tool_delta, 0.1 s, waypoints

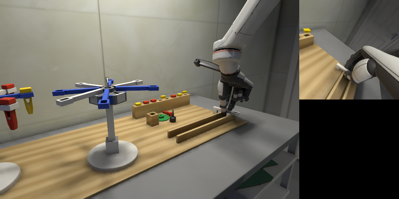R 325 274 767, -2 99 12, 71 -7 70, 6, tips 22 55 176, 34 83 178, 9 80 177, -14 57 85, -30 57 77. Base. Camera 329, 0 29 96, 100 2 0

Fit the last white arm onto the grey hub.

R500499495501500500494t501518494i498490496m499491496r499501496l500501497 B500501500
